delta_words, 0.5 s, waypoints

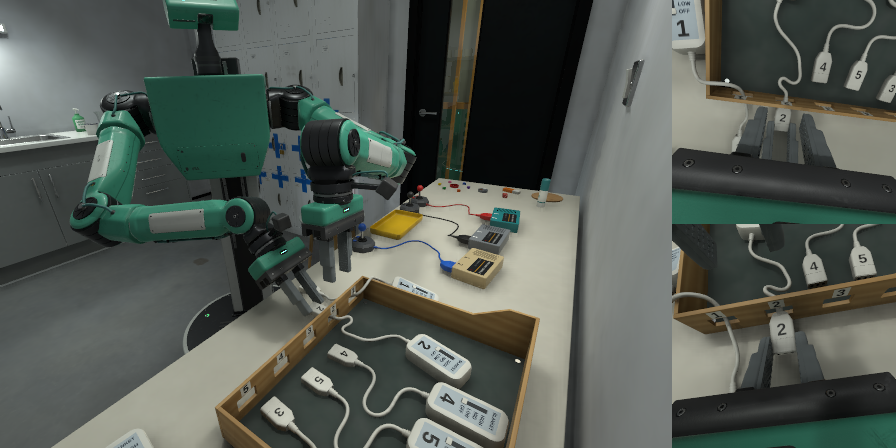R -58 375 498, 58 71 -41, -58 0 -82, 25. L -7 290 478, 2 99 -12, -58 -9 -81, 36. Camera 407, -1 40 92, 100 3 0

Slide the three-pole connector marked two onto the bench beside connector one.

R left 46 down 6 away 33 tipaway 0 close 24 L left 11 up 65 away 39 tipnear 14 tipright 3
